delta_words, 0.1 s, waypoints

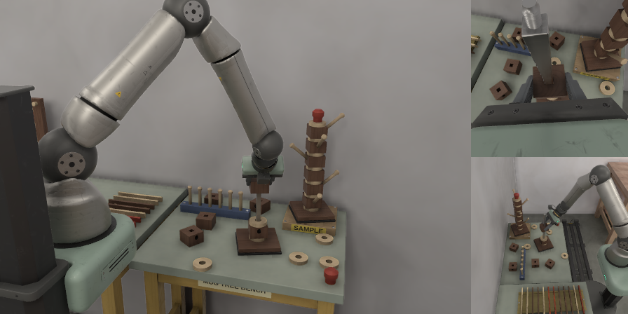R 72 459 1136, -4 72 70, 100 0 6, 54. Base. Camera 1391, 0 32 95, 100 -1 0

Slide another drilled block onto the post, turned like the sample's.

R down 66 cw 1 close 10 B500499500
